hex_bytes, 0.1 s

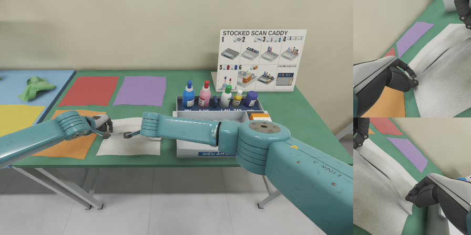R -83 562 400, 0 100 1, 0 -1 100, 0, tips 12 52 121, 21 48 124, 4 58 123. L -289 563 400, 0 100 1, -1 1 -100, 0, tips 17 -44 123, 22 -59 124, 2 -49 124. Base. Head 0 49. Camera 577, 0 75 66, 100 0 0

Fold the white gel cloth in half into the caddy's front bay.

7FB8107E57F3801803FFF800800800800800800800800800800800800800800800FFF800800800800800800800800800800800800800800
